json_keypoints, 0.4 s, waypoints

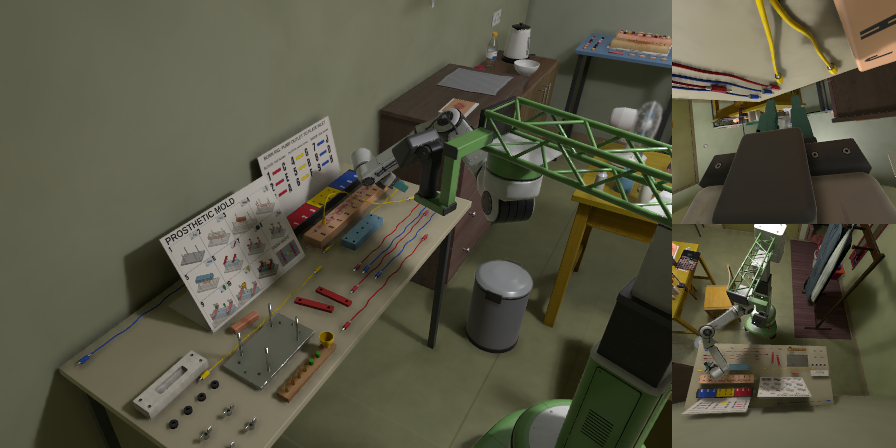R 874 -195 69, -21 -74 -64, 96 -28 1, 22. Base. Camera -275 1103 1086, 63 -53 -57, -65 -76 -1
{"arm": {"points": [899.5, -107.0, 146.3, 854.0, -189.4, 69.0, 894.1, -201.1, 69.2]}, "base": [0.0, 0.0, 0.000]}

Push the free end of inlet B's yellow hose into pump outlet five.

{"arm": {"points": [885.3, -140.4, 96.1, 839.0, -222.5, 18.9, 879.1, -234.5, 19.1]}, "base": [-0.1, -0.1, 0.000]}
